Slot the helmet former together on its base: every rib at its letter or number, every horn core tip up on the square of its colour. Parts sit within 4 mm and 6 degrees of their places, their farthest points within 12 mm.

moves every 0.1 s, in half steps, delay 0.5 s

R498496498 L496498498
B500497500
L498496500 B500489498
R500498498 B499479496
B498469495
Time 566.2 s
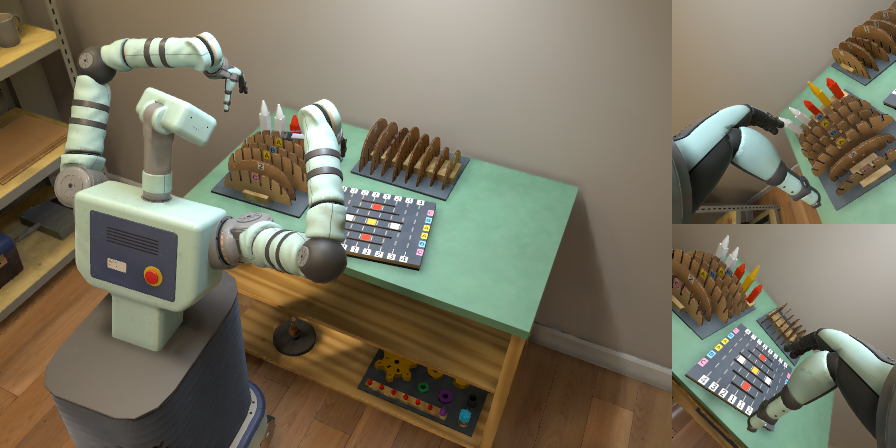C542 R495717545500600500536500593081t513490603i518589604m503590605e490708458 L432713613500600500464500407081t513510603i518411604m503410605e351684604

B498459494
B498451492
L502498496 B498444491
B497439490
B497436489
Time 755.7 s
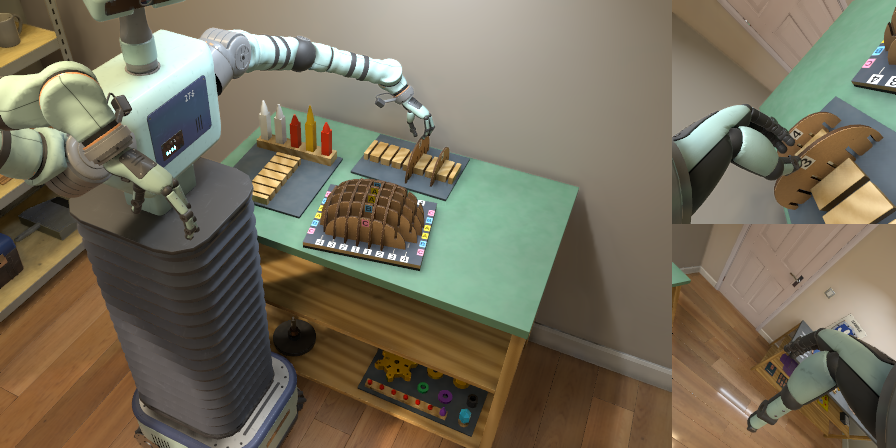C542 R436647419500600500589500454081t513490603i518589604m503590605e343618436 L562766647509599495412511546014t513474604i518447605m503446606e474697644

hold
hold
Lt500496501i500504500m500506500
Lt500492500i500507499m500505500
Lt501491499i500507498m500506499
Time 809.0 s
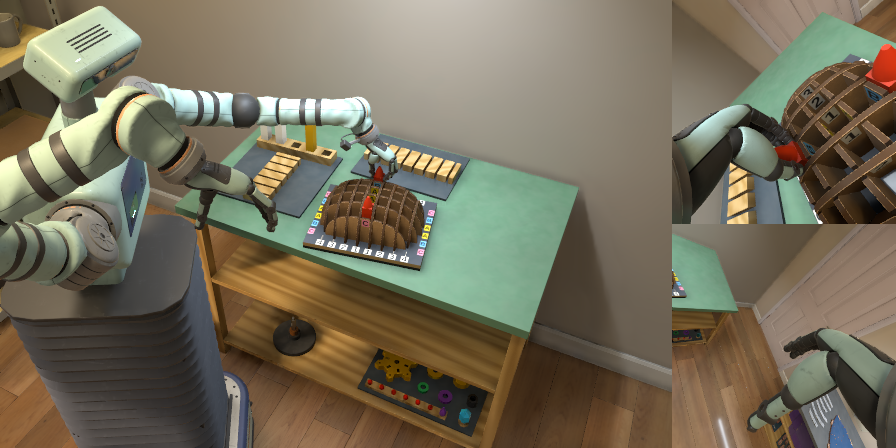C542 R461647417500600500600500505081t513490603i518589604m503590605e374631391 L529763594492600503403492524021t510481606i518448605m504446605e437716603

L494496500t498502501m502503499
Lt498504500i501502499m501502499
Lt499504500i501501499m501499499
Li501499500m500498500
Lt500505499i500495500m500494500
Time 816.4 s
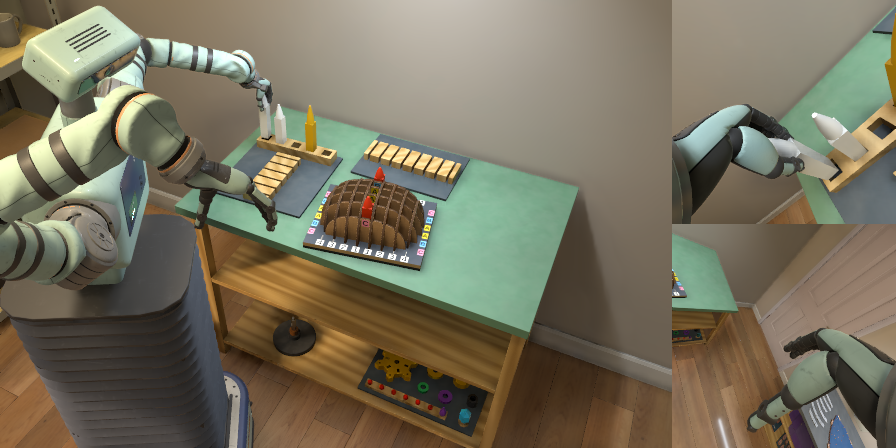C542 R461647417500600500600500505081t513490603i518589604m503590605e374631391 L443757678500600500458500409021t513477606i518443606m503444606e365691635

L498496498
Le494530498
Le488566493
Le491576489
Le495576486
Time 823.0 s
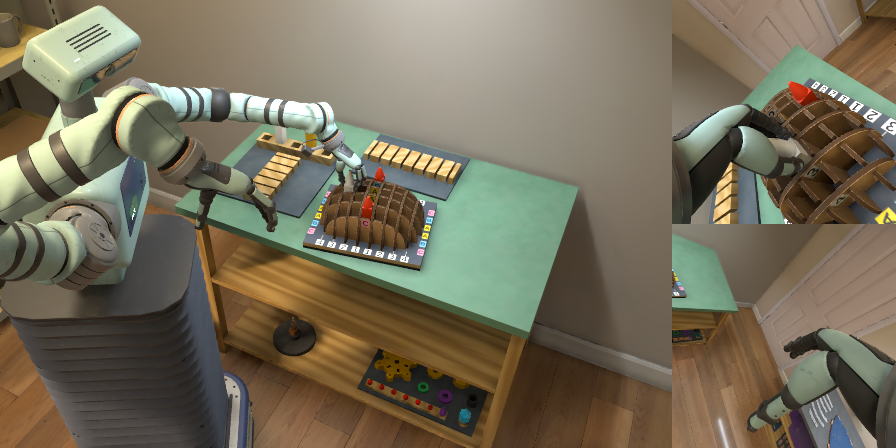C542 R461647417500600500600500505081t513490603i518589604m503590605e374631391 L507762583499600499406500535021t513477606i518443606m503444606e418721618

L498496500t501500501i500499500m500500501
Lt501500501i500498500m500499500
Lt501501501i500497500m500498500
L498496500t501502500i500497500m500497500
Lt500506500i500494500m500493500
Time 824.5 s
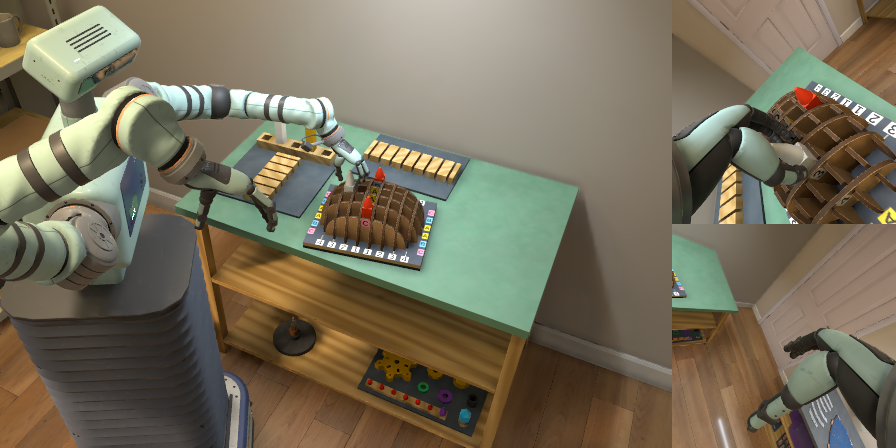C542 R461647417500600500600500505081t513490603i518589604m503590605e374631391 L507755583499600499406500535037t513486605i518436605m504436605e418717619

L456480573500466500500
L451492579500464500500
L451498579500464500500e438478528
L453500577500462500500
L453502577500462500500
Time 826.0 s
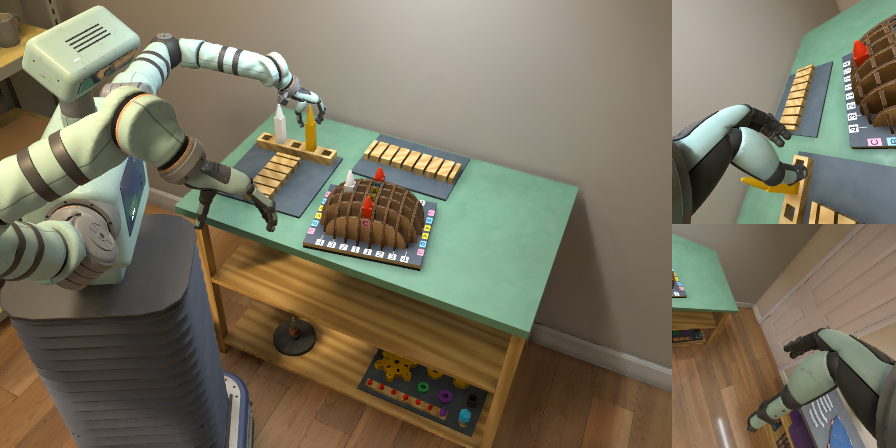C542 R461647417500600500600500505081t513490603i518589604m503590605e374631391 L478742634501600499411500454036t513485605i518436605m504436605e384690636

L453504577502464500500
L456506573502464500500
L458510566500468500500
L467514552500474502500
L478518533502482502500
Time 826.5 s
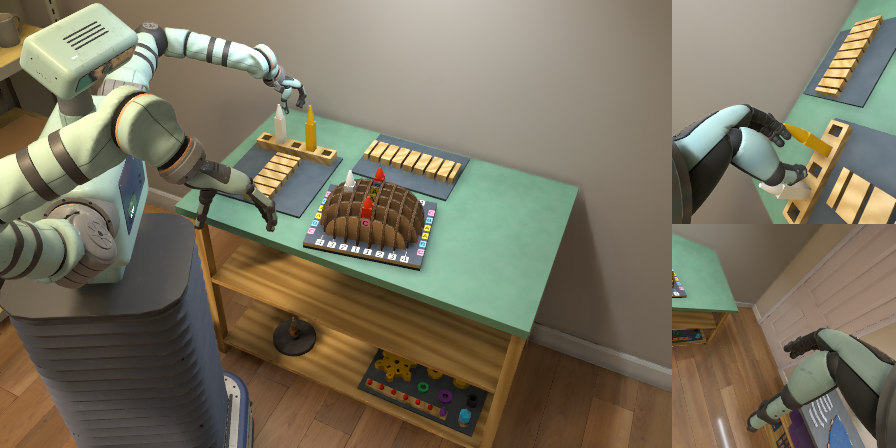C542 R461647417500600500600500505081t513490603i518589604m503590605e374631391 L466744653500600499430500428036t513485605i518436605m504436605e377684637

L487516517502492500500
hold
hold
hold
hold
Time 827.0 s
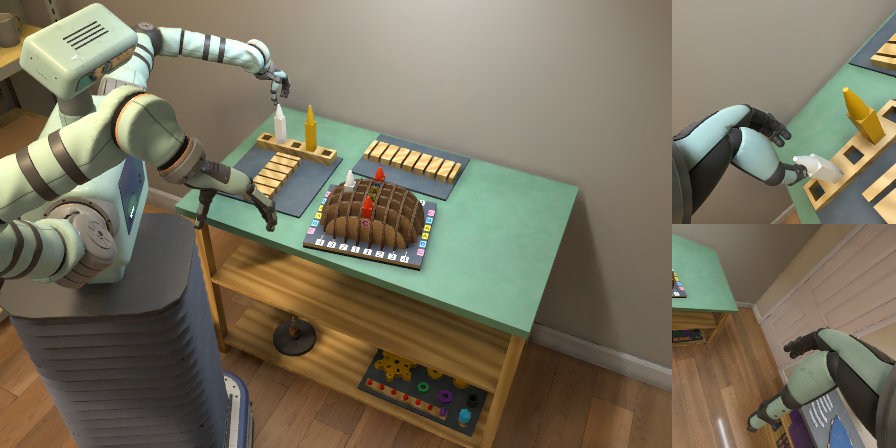C542 R461647417500600500600500505081t513490603i518589604m503590605e374631391 L456748672500600499455499411036t513485605i518436605m504436605e374685636

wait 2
L500496498
hold
L498496498500498500500
hold
L498498498
L498516498
L498536500
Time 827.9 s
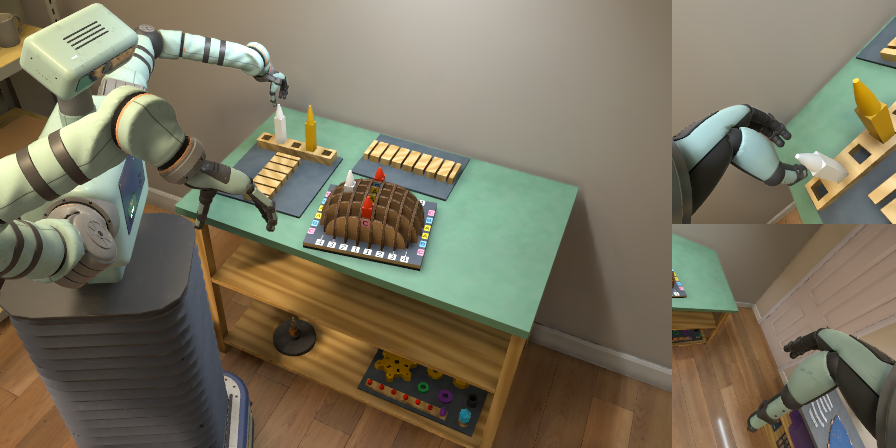C542 R461647417500600500600500505081t513490603i518589604m503590605e374631391 L455749673500600500455500411036t513485605i518436605m504436605e374685636

L498546500
L500548498
L500546498
L498540498
L498522498
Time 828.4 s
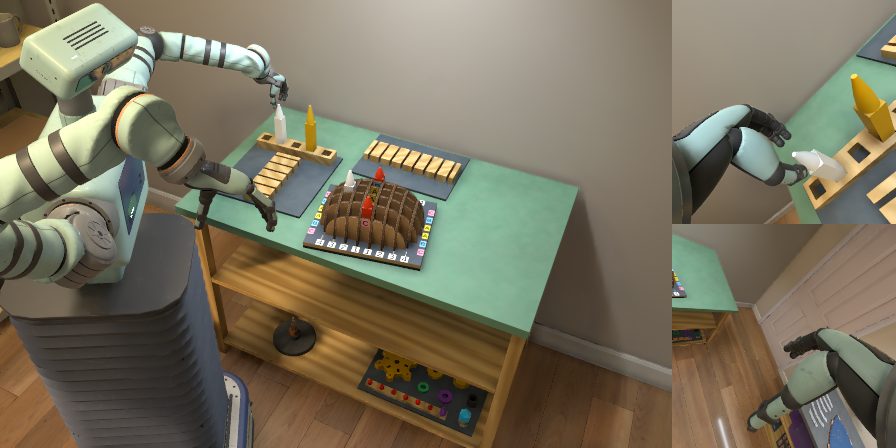C542 R461647417500600500600500505081t513490603i518589604m503590605e374631391 L455754673500600500456500410036t513485605i518436605m504436605e374689636

hold
hold
hold
Lt500490500i500504501m500506500
hold
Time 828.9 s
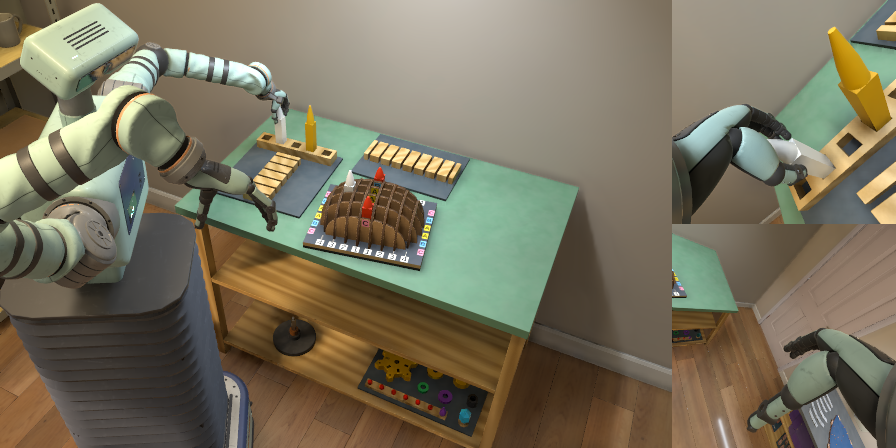C542 R461647417500600500600500505081t513490603i518589604m503590605e374631391 L455765673500600500456500410036t513485605i518436605m504436605e375697636

Li500505501m500506500
Li500507500m500504500
Lt499496499i499507499m499506499
Lt499494499i499508499m499507499
Lt499492498i499509498m499508498
Lt499490498i500510498m500508498
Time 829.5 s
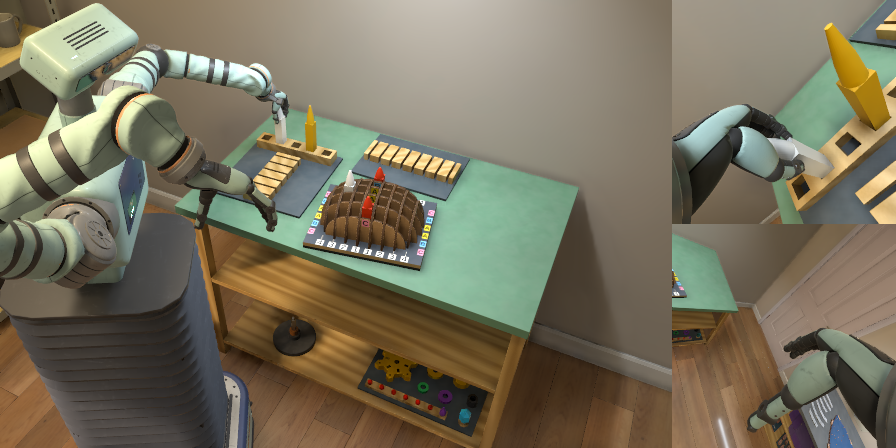C542 R461647417500600500600500505081t513490603i518589604m503590605e374631391 L455765673500600500456500410025t513477605i518439606m504441606e375698635

Lt500488497i500510497m501507497
Lt500486497m502506497
hold
hold
hold
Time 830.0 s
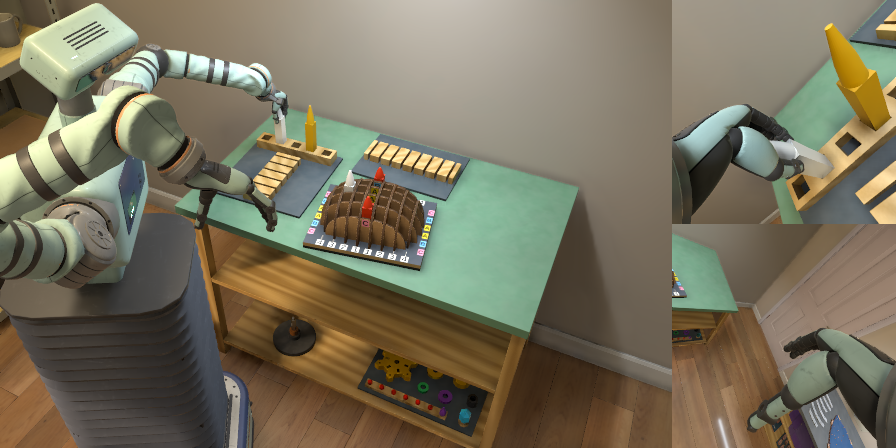C542 R461647417500600500600500505081t513490603i518589604m503590605e374631391 L455765673500600500456500410021t512479605i518445606m502445606e375698635

hold
L498496502
hold
hold
hold
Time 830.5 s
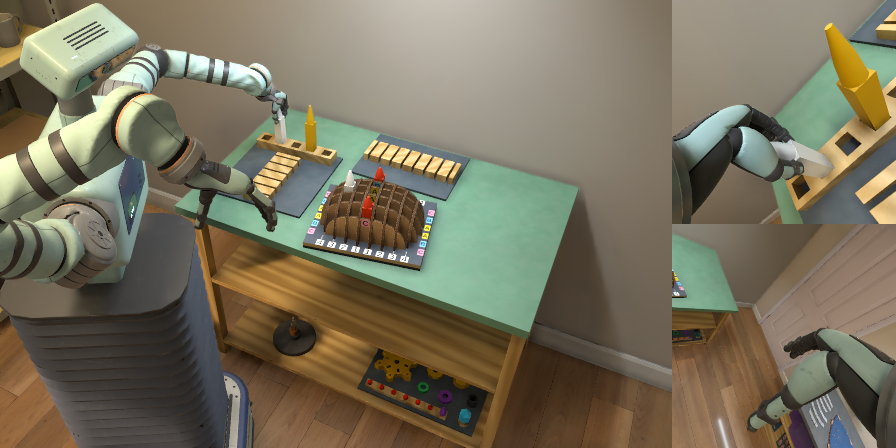C542 R461647417500600500600500505081t513490603i518589604m503590605e374631391 L455765672500600500456500410021t511479605i518446605m504446605e375698635

L498482498
L498468498
L498458498
L498454498
L500456500
L500464500
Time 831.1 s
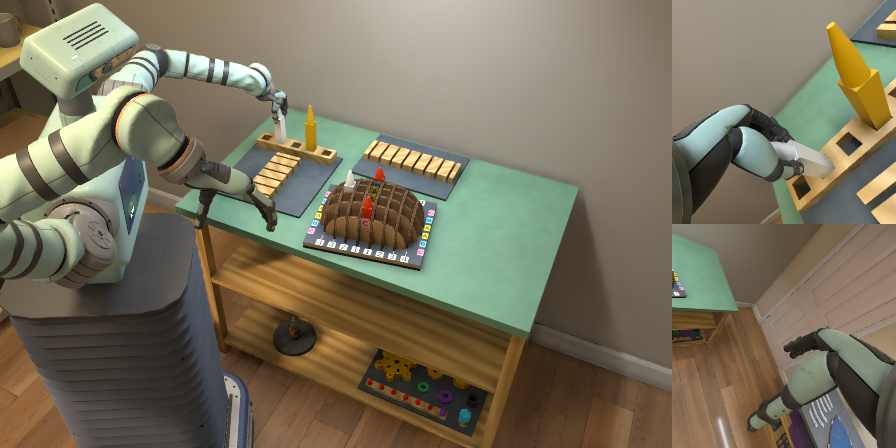C542 R461647417500600500600500505081t513490603i518589604m503590605e374631391 L455765673500600500456500410021t511479605i518446605m504445605e375698635

L498478498
hold
hold
hold
L507476482500506500500
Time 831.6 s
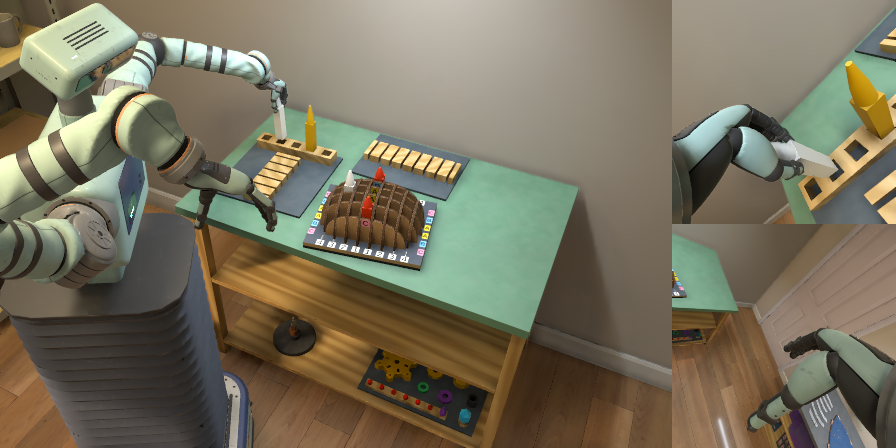C542 R461647417500600500600500505081t513490603i518589604m503590605e374631391 L455755673500600500456500410021t511479605i518446605m504446605e374690636

L518458461500514500500
L532452436500520500500
L541454416500526502500
L546458409500530502500
L550462407498532500500
L552464407498532500500
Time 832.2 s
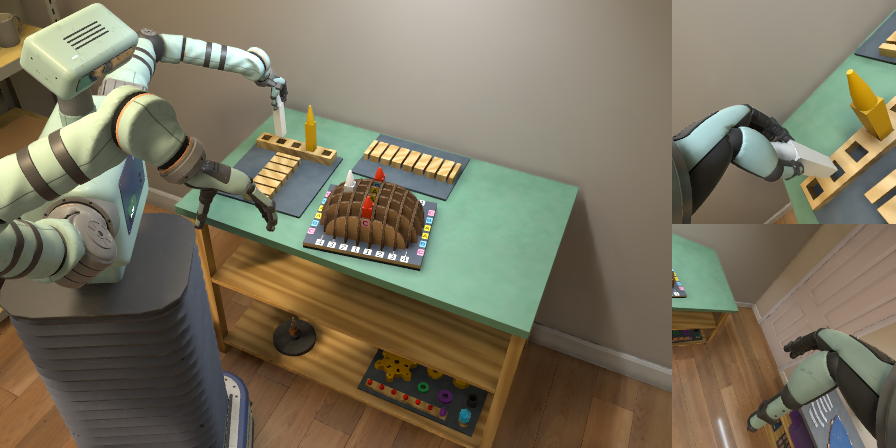C542 R461647417500600500600500505081t513490603i518589604m503590605e374631391 L456752671500600500454500411021t511479605i518446605m504446605e374687636

L552464409498530500500
L556462409498530500500
L557462411498532502500
L559464413498532502500
L561464416498532500500
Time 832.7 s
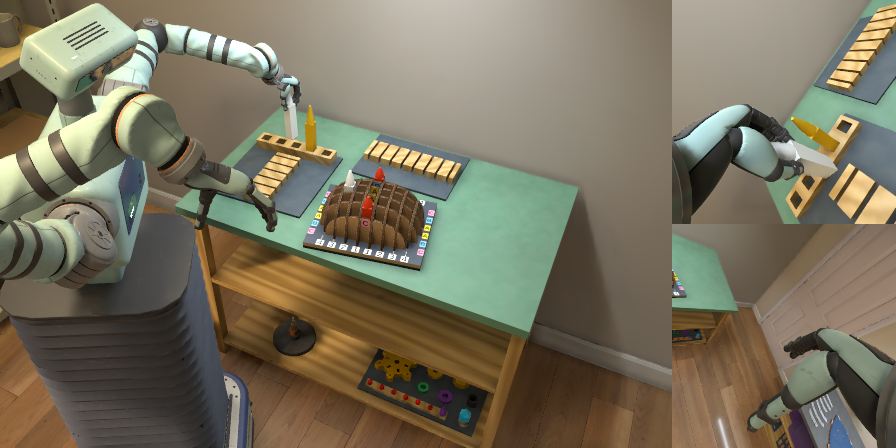C542 R461647417500600500600500505081t513490603i518589604m503590605e374631391 L468740647499600500432499427021t511479605i518446605m504446605e381681636

L565462418498532500500
L565464420498532500500
L567464422498530500500
L571462424500530500500e590528461
L573464426500532500500
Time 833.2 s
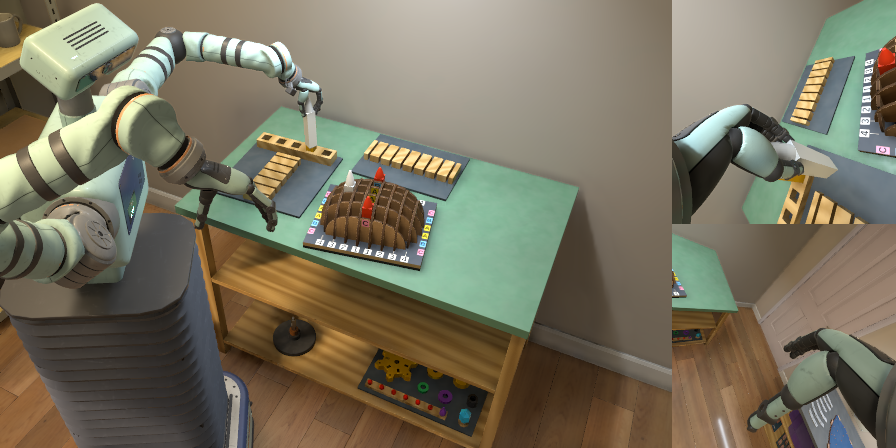C542 R461647417500600500600500505081t513490603i518589604m503590605e374631391 L484731623497600500414498450021t511479605i518446605m504446605e396690635

L574466430500532500500
L576462432500530500500
L578464433500530498500
L580468435500530498500
L580474437500530500500
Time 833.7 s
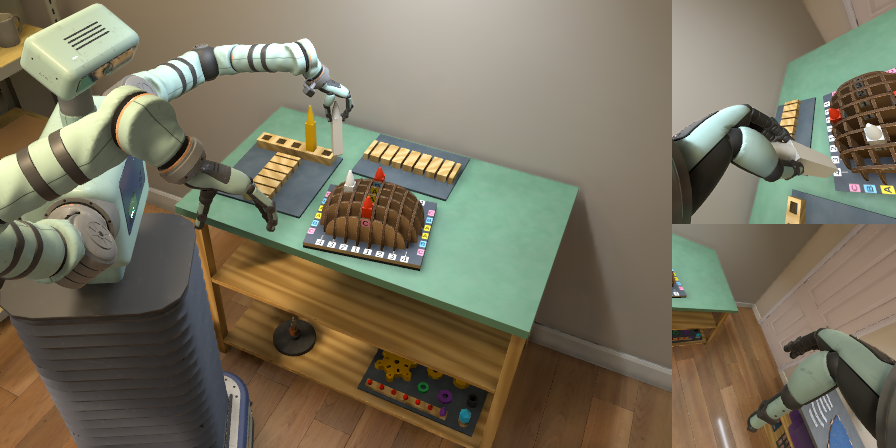C542 R461647417500600500600500505081t513490603i518589604m503590605e374631391 L501723604496600500403496474021t511479605i518446605m504446605e415697628

L574494442500528500500
L565518452500524498500
L546548467500516498500
L529570482498510498500
L512570495
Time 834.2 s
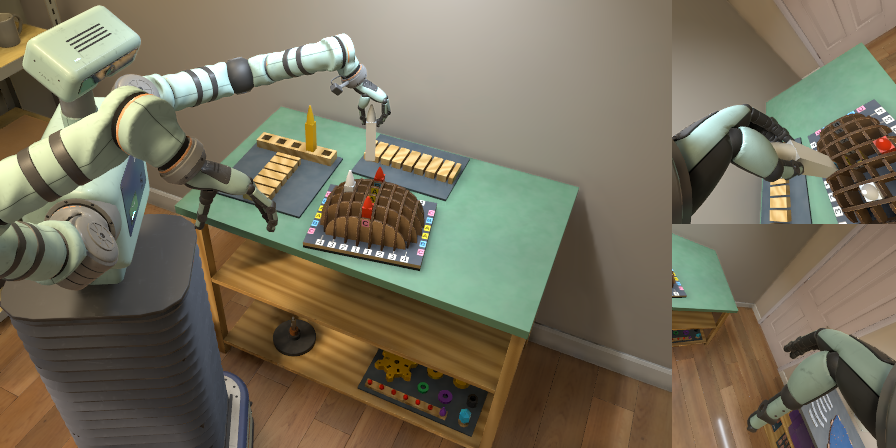C542 R461647417500600500600500505081t513490603i518589604m503590605e374631391 L523714585495600501400495504021t511479605i518446605m504446605e438696611

L502558500
L498540504500500498500
L496528502
L496512500
hold
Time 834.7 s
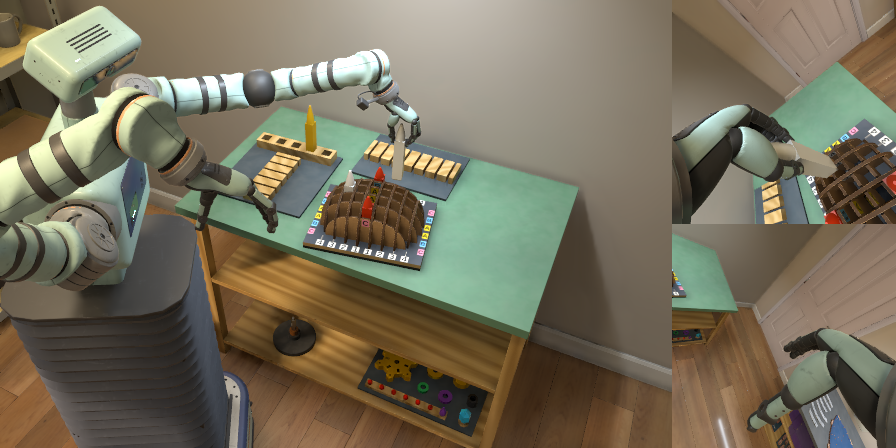C542 R461647416500600500600500505081t513490603i518589604m503590605e374631391 L540724572494600502403494524021t511479605i518446605m504446605e450698593

L498498502
hold
hold
L498502502502500500500
L498508504
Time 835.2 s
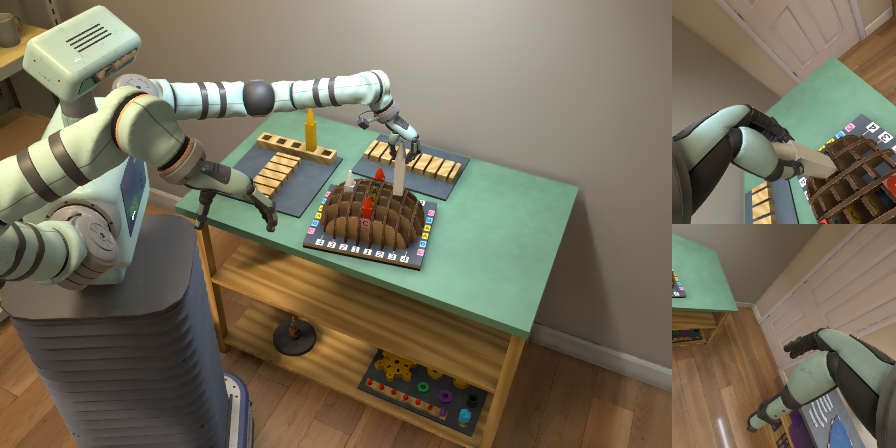C542 R461647417500600500600500505081t513490603i518589604m503590605e374631391 L540733573495600502403495525021t511479605i518446605m504446605e449702593

L498514502
L496518502
L496520502
L498518500
L498510500
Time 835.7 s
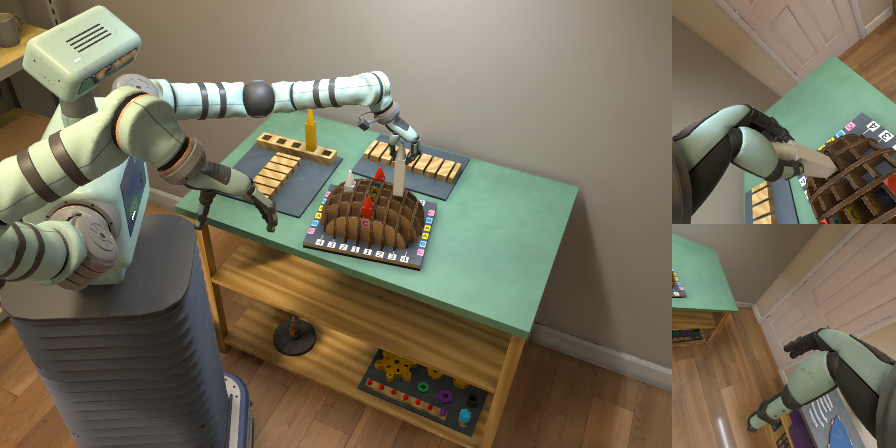C542 R461647417500600500600500505081t513490603i518589604m503590605e374631391 L540734573495600503403495524021t511479605i518446605m504446605e449702593

hold
hold
hold
L498524500
L498552500
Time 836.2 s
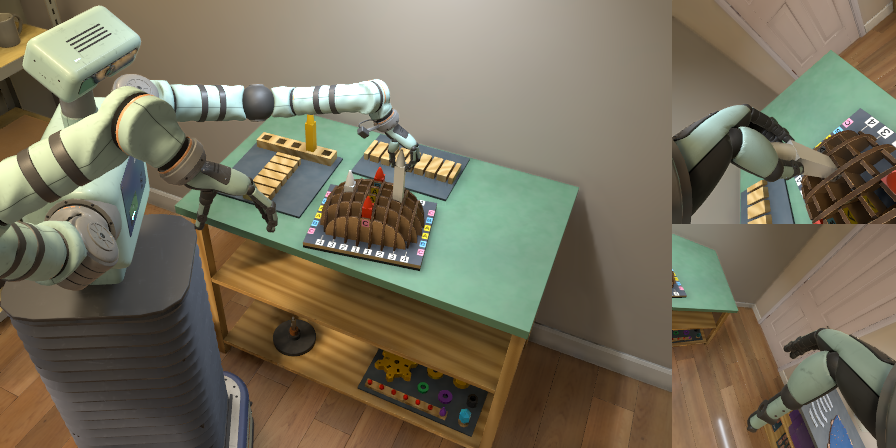C542 R461647417500600500600500505081t513490603i518589604m503590605e374631391 L540740573495600503403495524021t511479605i518446605m504446605e449704593

L498560500
L496560502
L496560502
L496558500
L498540500
L498520500
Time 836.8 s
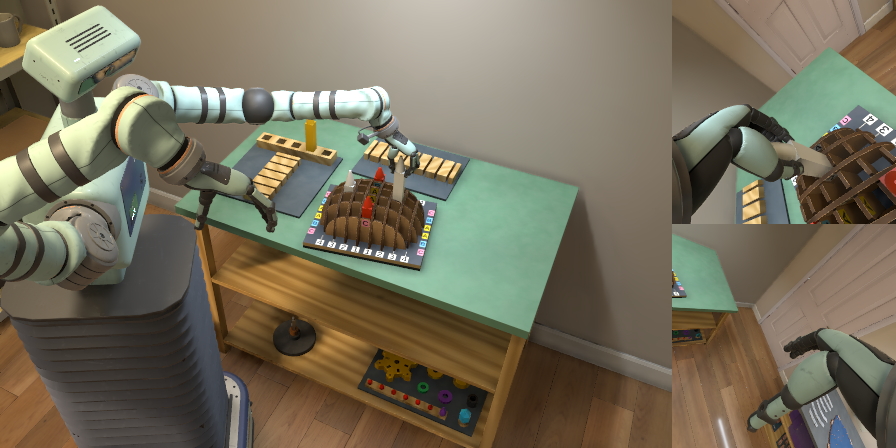C542 R461647417500600500600500505081t513490603i518589604m503590605e374631391 L540746573495600503403495524021t511479605i518446605m504446605e448707592

hold
L496500502t503493499i499500500m499498501
Lt504489498m498497501
L498500502t506486497i499502500
Lt507485496i500505499m498500500
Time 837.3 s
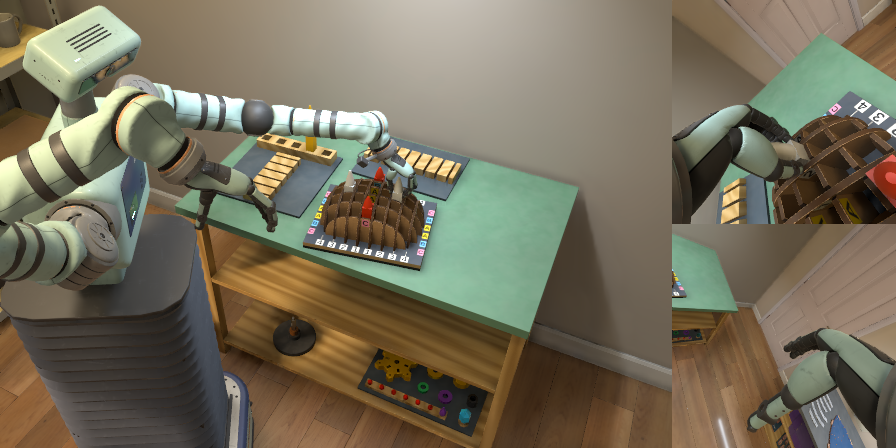C542 R461647417500600500600500505081t513490603i518589604m503590605e374631391 L540762573495600503403495524021t511479605i518446605m504446605e447713588

L498500500t504491498i500504499m499501500
L496498500t499500500i500501500m501501500
Lt499503500i500500499m501500500
Lt499503500i500499500m501499500
L496496502t499503500i500498500m500498500
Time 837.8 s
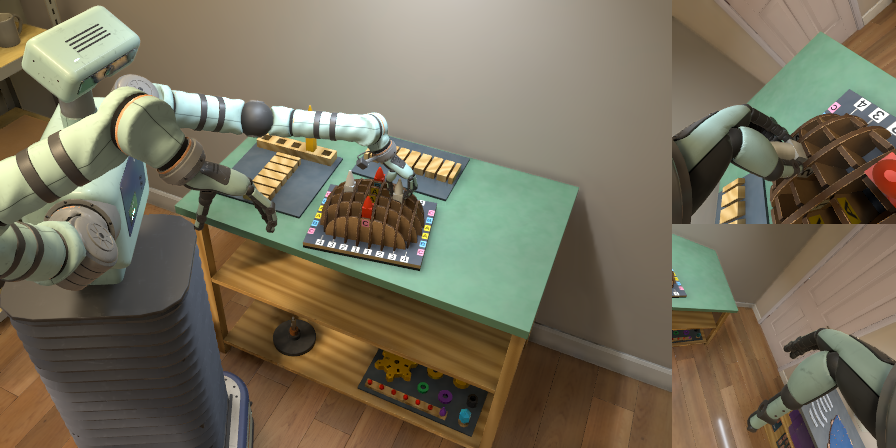C542 R461647417500600500600500505081t513490603i518589604m503590605e374631391 L540762573495600503403494524022t511478605i517444606m503442606e447713588

Lt500503500i500497500m500497500
Lt500508500i500494500m500493500
Lt501506499i500494499m501495499
Lt501504499i500496499m501497499
Lt501500499
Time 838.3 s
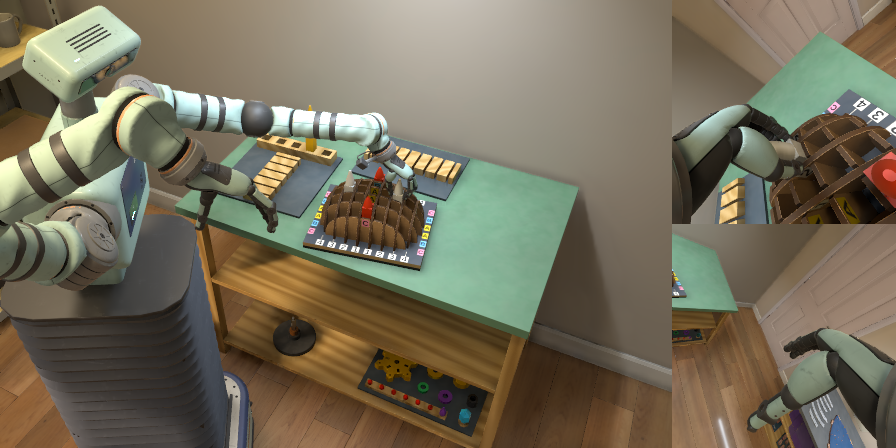C542 R461647416500600500600500505081t513490603i518589604m503590605e374631391 L539762573495600503403494524025t511480605i518442606m503442606e447714589

L498486500t501499500
L498464500
L496446500
L496438500
L496436504i500501500
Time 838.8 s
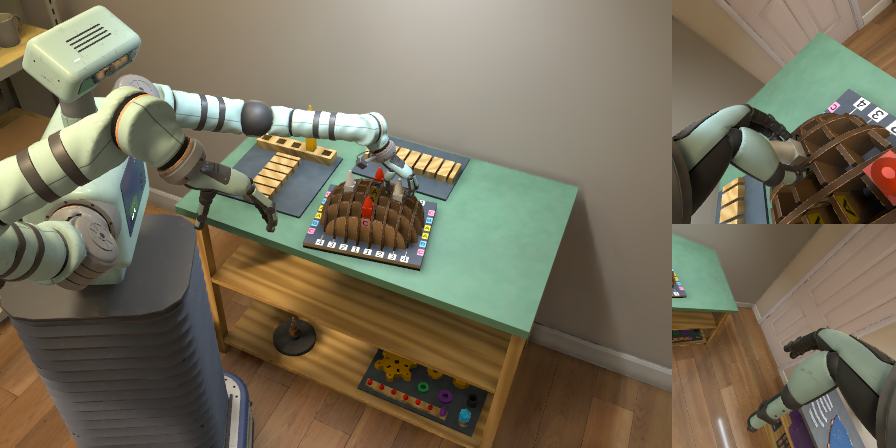C542 R461647417500600500600500505081t513490603i518589604m503590605e374631391 L539762573495600503403495524038t512486604i518436605m503436605e447714589

L491438510500496500500
L480444527500488500500
L463452552500478500500
L450462571498470500500
L445476579498464498500
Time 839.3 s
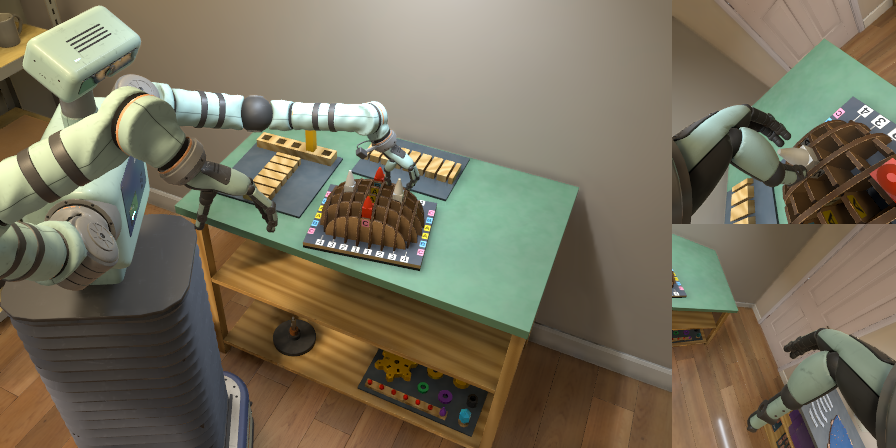C542 R461647417500600500600500505081t513490603i518589604m503590605e374631391 L539751573495600503403495524037t513485604i518436605m504436605e447709592

L443484581500464498500
L443486581500464500500
L443488579500464500500
L445488579500464500500e447484549
L445488581500464500500
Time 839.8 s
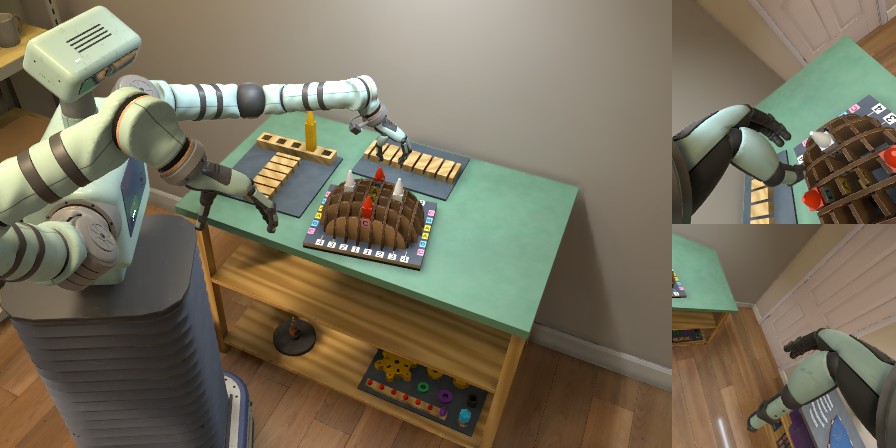C542 R461647416500600500600500505081t513490603i518589604m503590605e374631391 L532739583495600502401495509037t513485604i518436605m504436605e441708603

L443488581500464500500
L443488579500464500500
L443488579500462500500
L443486579500462498500
L443486579502464498500
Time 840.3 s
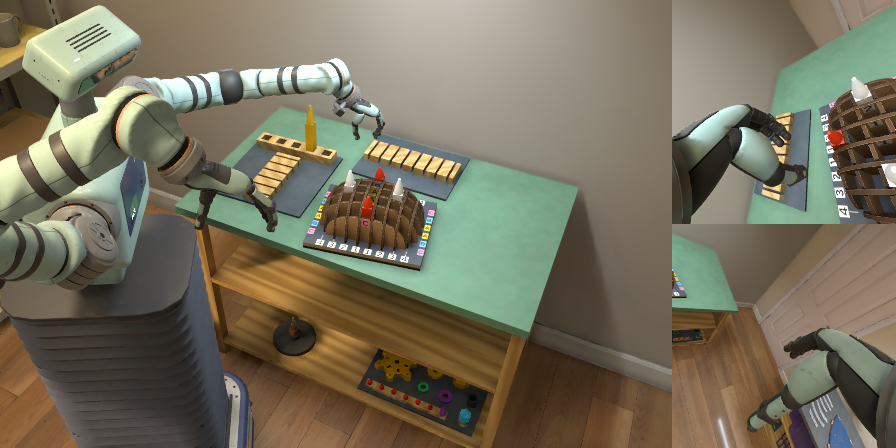C542 R461647417500600500600500505081t513490603i518589604m503590605e374631391 L518736605497600500403497475036t513485604i518437605m504436605e426706619

L445488579502464500500
L445488579500464500500
L443490579500464500500
L443498579502464500500
L447514575502466500500
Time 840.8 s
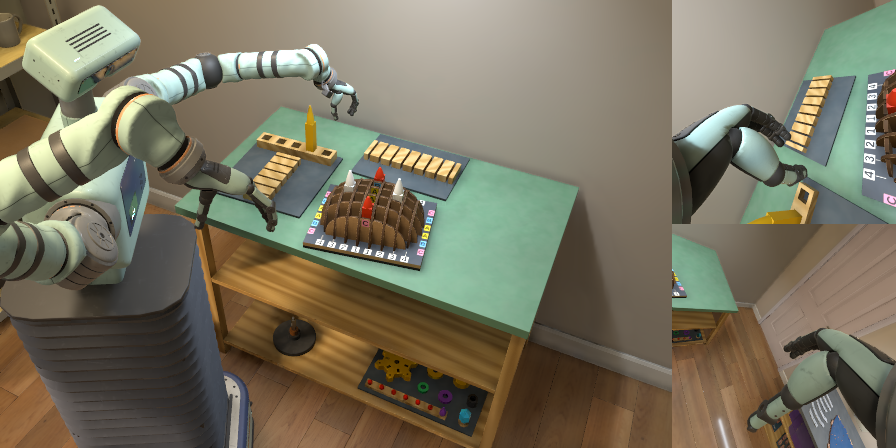C542 R461647417500600500600500505081t513490603i518589604m503590605e374631391 L502733628499600499418498443036t513485604i518437605m504436605e411700629

L454536565502470500500
L463556550502476500500
L476570531502486500500
L489568513502494500500
L496550502
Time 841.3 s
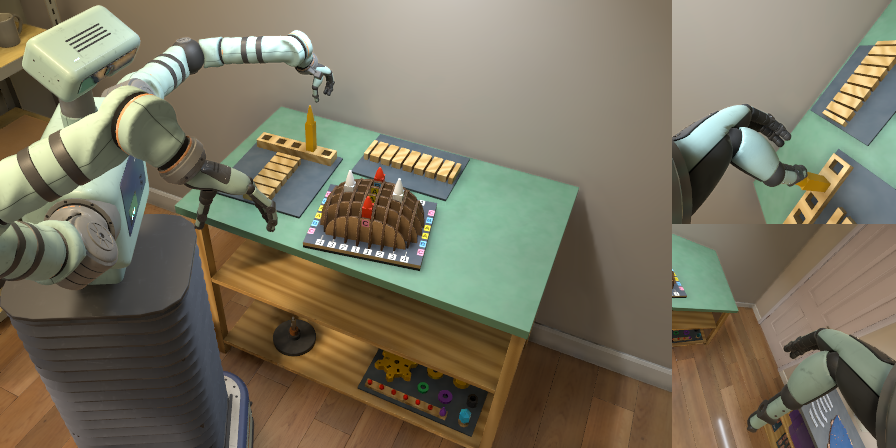C542 R461647417500600500600500505081t513490603i518589604m503590605e374631391 L488732650500600499442499418036t513485604i518437605m504436605e399693634

L496528500
L496510498
hold
hold
hold
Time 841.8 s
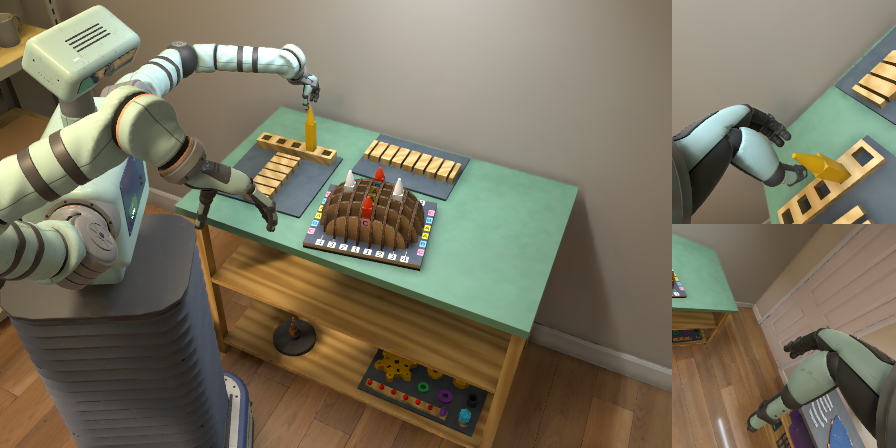C542 R461647417500600500600500505081t513490603i518589604m503590605e374631391 L480747662500600500458500409036t513485604i518437605m504436605e395697634

L500514500
L498530500500498500500
L498534500
L498530500500500498500
L498516498
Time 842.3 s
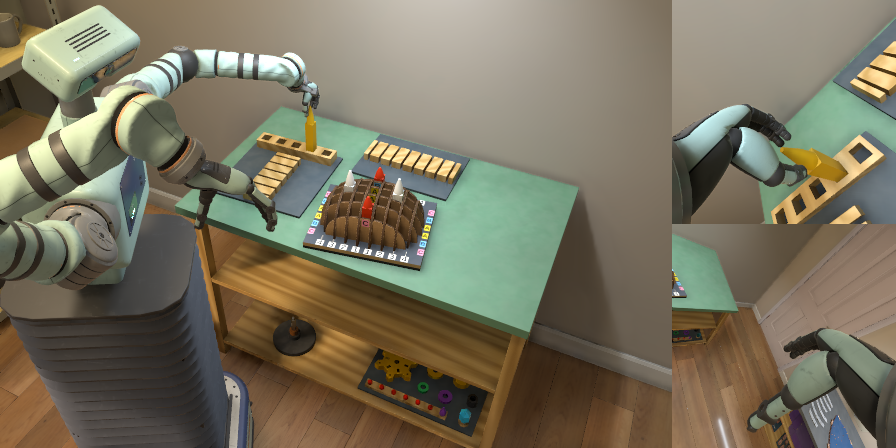C542 R461647417500600500600500505081t513490603i518589604m503590605e374631391 L479752662500600500458500409036t513485604i518437605m504436605e395699634

hold
hold
Lt500494500i500506500m500506500
Lt499490501i501504501m499505502
Lt499490500i501504501m499505501
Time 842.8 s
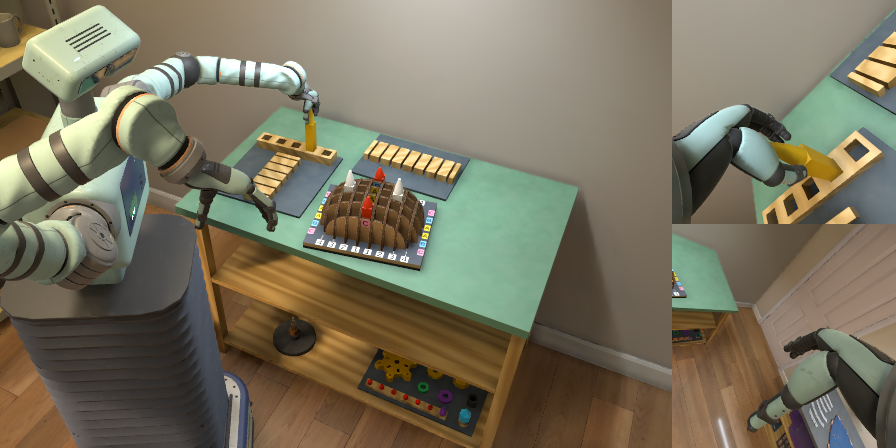C542 R461647417500600500600500505081t513490603i518589604m503590605e374631391 L480760662500600500459500409036t513485604i518437605m504436605e396704633

Lt500490500i500504501m500505501
Lt501493499i500504500m500507499
L498498498t501495500i500505500m501507499
Lt501491498m500508498
Lt502487497i500504500
Lt501485496i499504500
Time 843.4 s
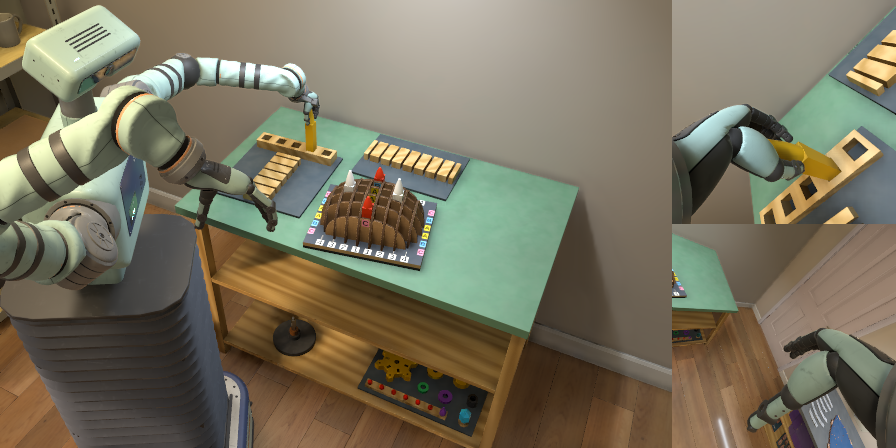C542 R461647417500600500600500505081t513490603i518589604m503590605e374631391 L480760662500600500459500409025t512478605i518440606m503440607e396704633

Lt500485496i499505500m501506498
L498498500t500484496i499506499
Lt499485496
L498496500
L498484500
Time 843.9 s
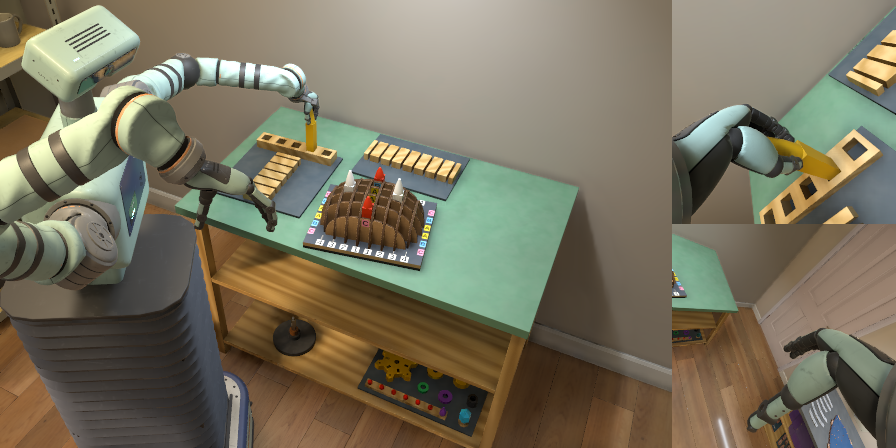C542 R461647417500600500600500505081t513490603i518589604m503590605e374631391 L480760662500600500459500409017t513474605i519443607m503445607e396704633

L498470500
L498458500
L498452498
L498456498
L498464498
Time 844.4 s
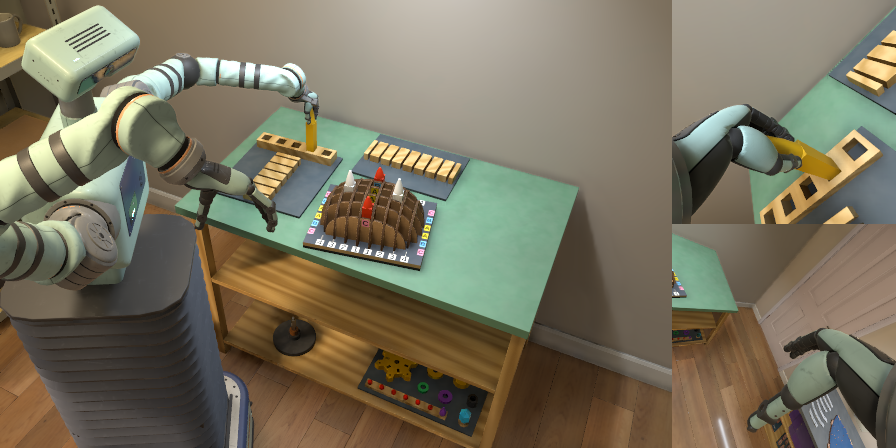C542 R461647417500600500600500505081t513490603i518589604m503590605e374631391 L480759662500600500459500409017t512472606i518443607m503444607e396703633

L498478498
hold
L498496500
hold
L500492496
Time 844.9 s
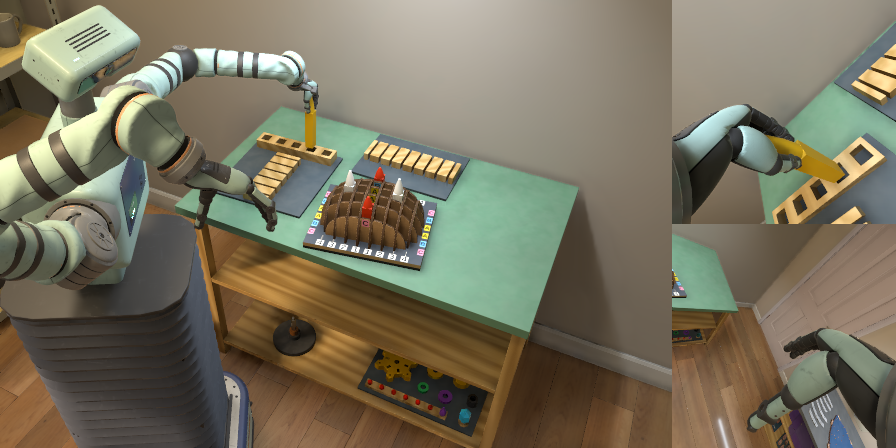C542 R461647417500600500600500505081t513490603i518589604m503590605e374631391 L480749662500600500459500409017t512472606i518443607m503444607e395699634

L507478480
L518462459500498500500
L530454438
L539452420502496500500
L543454414
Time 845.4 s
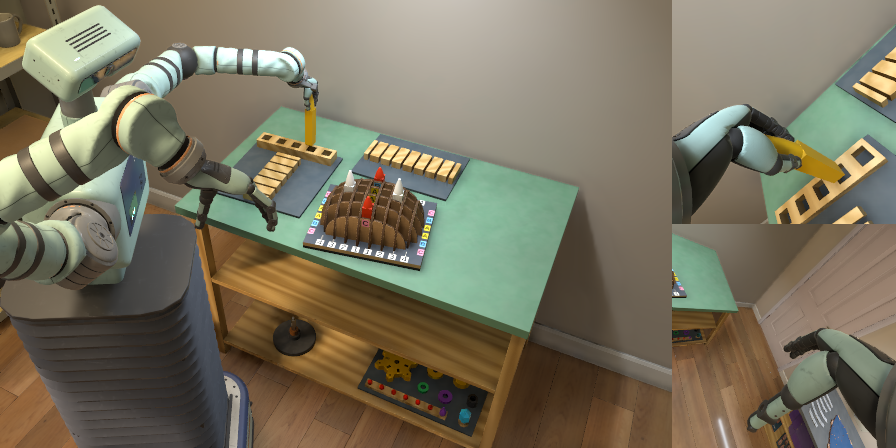C542 R461647417500600500600500505081t513490603i518589604m503590605e374631391 L480748662500600500459500409017t512472606i518443607m503444607e395697634

L543454412500496498500
L543454412500496498500
L543456412500496498500
L543456412500496500500
L543456412500496500500
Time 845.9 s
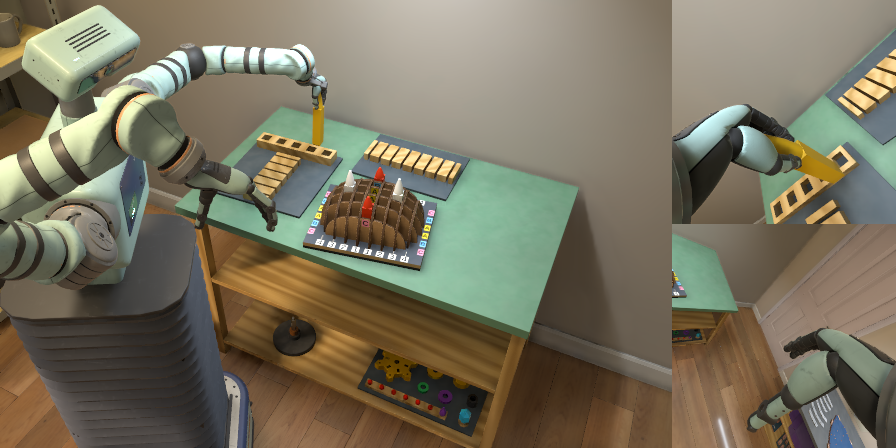C542 R461647417500600500600500505081t513490603i518589604m503590605e374631391 L487738647500600501461501408017t512472606i518443607m503444607e402697633

L543456412
L543456414502498498500
L543456412502496498500
L543456412e565448448
L543458412500496498500e557430447
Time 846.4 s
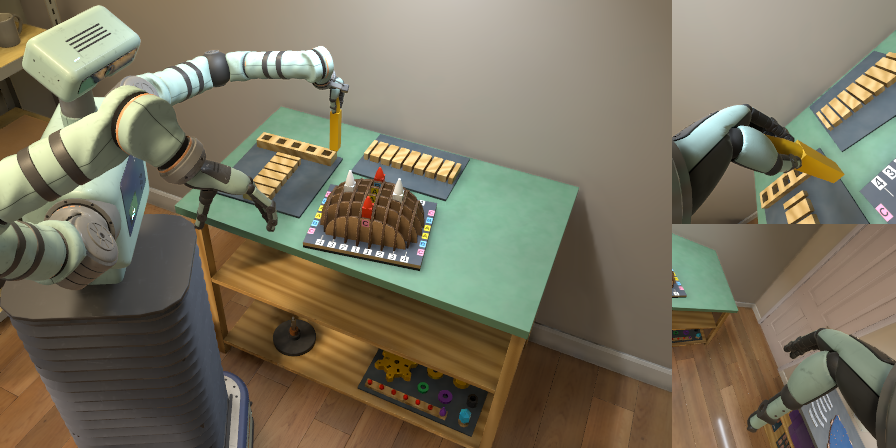C542 R461647417500600500600500505081t513490603i518589604m503590605e374631391 L500727623501600502465502407017t512472606i518443607m503444607e419698626

L541460414500496498500e556428439
L539474418500496498500e550446435
L537492424e546464433
L530520442500498500500e533492444
L518544461
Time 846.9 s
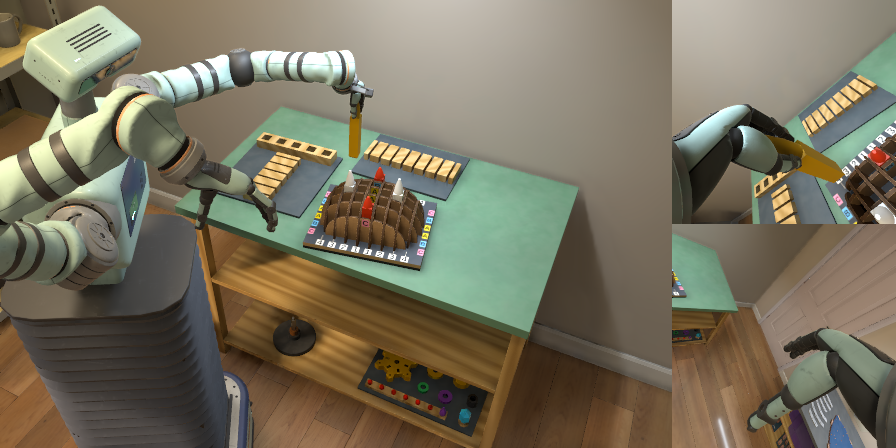C542 R461647417500600500600500505081t513490603i518589604m503590605e374631391 L513716599502600503467504406017t512472606i518443607m503444607e438690612

L509552481
L500548494
L498536500
L496524502500500498500
L496510500
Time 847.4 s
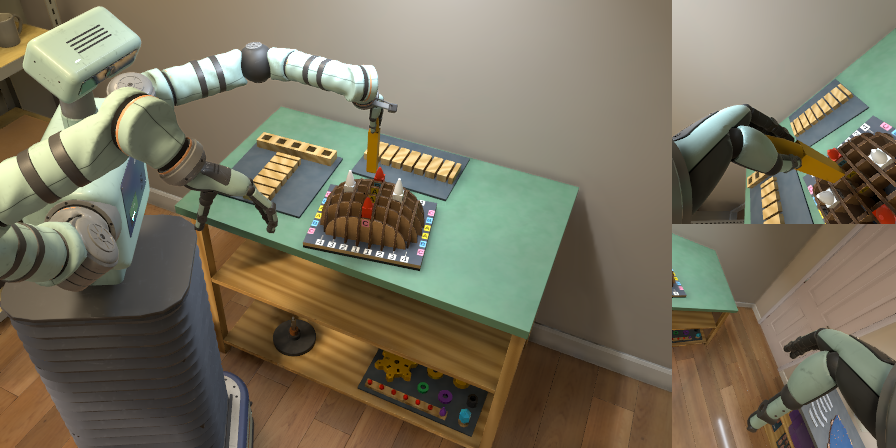C542 R461647416500600500600500505081t513490603i518589604m503590605e374631391 L523715579502600504471505404017t512472606i518443607m503444607e450678596

hold
hold
hold
L498498502
hold
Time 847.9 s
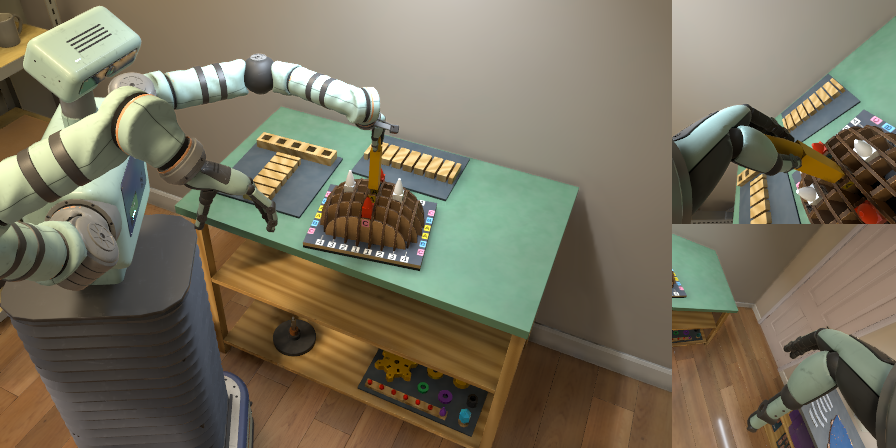C542 R461647417500600500600500505081t513490603i518589604m503590605e374631391 L524726578503600504471505404017t512472606i518443607m503444607e452685593

L496502502
L496508502
L496516502500498500500
L498520500
L498512500
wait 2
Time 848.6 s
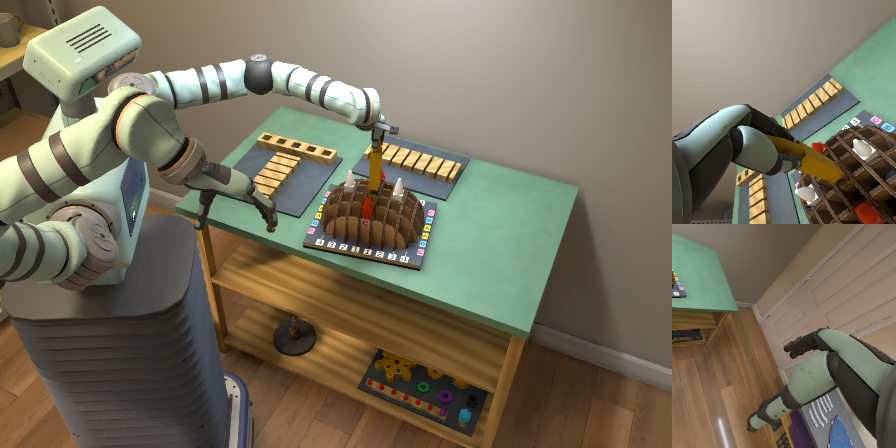C542 R461647417500600500600500505081t513490603i518589604m503590605e374631391 L524727578503600504471505405017t512472606i518443607m503444607e452685593

hold
hold
L498498502
hold
hold
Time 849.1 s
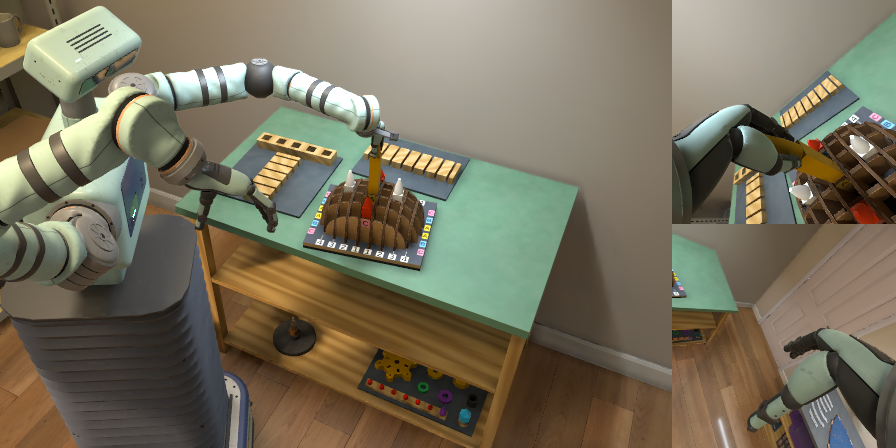C542 R461647417500600500600500505081t513490603i518589604m503590605e374631391 L524731578503600504472505404017t512472606i518443607m503444607e452687593

hold
L496528502
L496558502
L498570502
L498570502
L496570500
L496564500
L498544500
